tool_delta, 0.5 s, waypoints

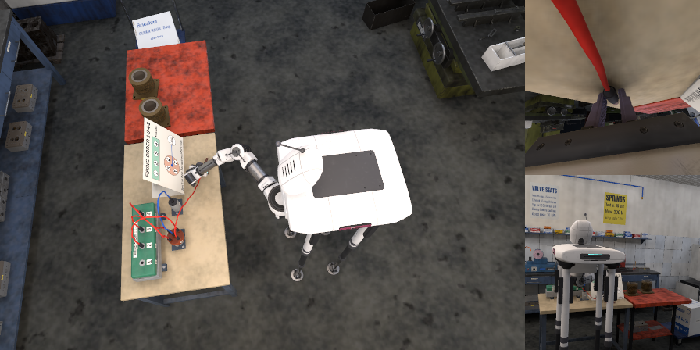R -433 2001 985, 16 72 67, -98 2 20, 22. Base. Camera 2018, -3 91 42, 100 3 0

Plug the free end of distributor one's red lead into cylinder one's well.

R494499493501502502478 B500500500
